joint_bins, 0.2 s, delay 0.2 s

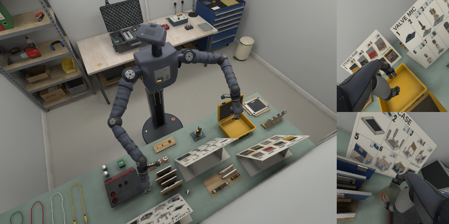R joints 56 44 -71 59 42 -46 53, 676 -412 914, 0 0 -100, 92 -38 0, 48, tips 15 15 125, 24 77 125, 6 78 125, -9 40 60, -21 39 54. L joints 31 70 -41 99 63 -49 15, 541 400 1013, 0 0 -100, -98 19 0, 30, tips 15 -24 124, 23 -69 125, 6 -69 125, -10 -40 66, -21 -39 60. Torso joints 840. Base. Camera 972 -372 2153, -51 24 -82, 46 89 -3

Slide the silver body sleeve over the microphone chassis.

139 136 130 151 134 109 125 90 128 125 129 128 129 128 128 129 128 128 129 127 128 128 128 128 128 128 128 128 128 128 80 128 128 128 128 128 128 128 128 128 128 128 128 128 128 128 128 128 128 128
